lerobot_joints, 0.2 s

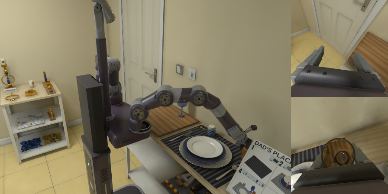R joints 39 56 18 66 89 21 67, 599 -524 912, 69 -10 -72, -14 -99 0, 73. L joints 91 -5 82 92 -66 -54 -165, 220 526 946, 73 45 -51, 55 -84 3, 94. Torso joints 735. Base. Camera -439 -1069 1674, 47 78 -40, 86 -52 0
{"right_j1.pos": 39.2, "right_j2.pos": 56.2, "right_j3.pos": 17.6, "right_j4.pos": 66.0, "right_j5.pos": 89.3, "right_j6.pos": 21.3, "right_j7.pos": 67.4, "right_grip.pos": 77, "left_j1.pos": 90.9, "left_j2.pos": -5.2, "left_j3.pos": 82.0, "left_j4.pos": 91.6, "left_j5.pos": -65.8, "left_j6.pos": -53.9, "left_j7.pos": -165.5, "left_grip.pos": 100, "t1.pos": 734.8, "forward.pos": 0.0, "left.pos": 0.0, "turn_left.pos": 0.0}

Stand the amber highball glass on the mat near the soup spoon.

{"right_j1.pos": 39.2, "right_j2.pos": 56.1, "right_j3.pos": 17.8, "right_j4.pos": 65.9, "right_j5.pos": 89.5, "right_j6.pos": 21.3, "right_j7.pos": 67.2, "right_grip.pos": 67, "left_j1.pos": 90.9, "left_j2.pos": -5.1, "left_j3.pos": 82.0, "left_j4.pos": 91.6, "left_j5.pos": -65.8, "left_j6.pos": -53.9, "left_j7.pos": -165.5, "left_grip.pos": 100, "t1.pos": 734.9, "forward.pos": 0.0, "left.pos": 0.0, "turn_left.pos": 0.0}
